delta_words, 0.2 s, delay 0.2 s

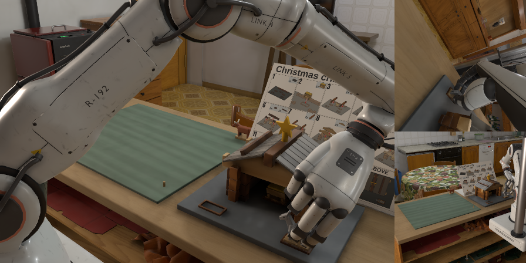R 212 445 574, -33 91 26, -54 5 -84, 10, tips 22 52 177, 34 84 178, 9 82 178, -15 61 79, -31 59 72. Base. Camera 502, 0 39 92, 100 -1 0

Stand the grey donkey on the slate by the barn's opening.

R down 2 near 1 tipaway 0 open 5t500497500i500503500m500503500r500500500l501500500 B500500500
